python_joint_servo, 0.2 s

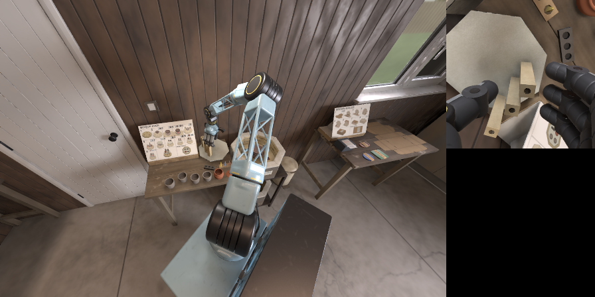R joints 73 58 45 93 130 -49 71, 591 -503 216, 3 0 -100, -17 99 -1, 56, tips 0 -40 176, 30 38 178, 0 39 178, -30 38 178. Torso joints 679. Base. Head -52 46. Camera -10 139 1032, 42 -55 -72, -79 -61 0
arm.servo_j([1.280, 1.006, 0.781, 1.623, 2.276, -0.861, 1.246])
arm.gripper.move(0.056)
arm.move_thumb(0.000, -0.040, 0.176)
arm.move_index(0.030, 0.038, 0.178)
arm.move_middle(0.000, 0.039, 0.178)
arm.move_ring(-0.030, 0.038, 0.178)
torso.move(0.679)
base.move(0.000, 0.000, 0.000)
head.move(-0.913, 0.803)

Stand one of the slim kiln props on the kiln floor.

arm.servo_j([1.234, 1.011, 0.763, 1.617, 2.276, -0.874, 1.297])
arm.move_index(0.030, 0.037, 0.178)
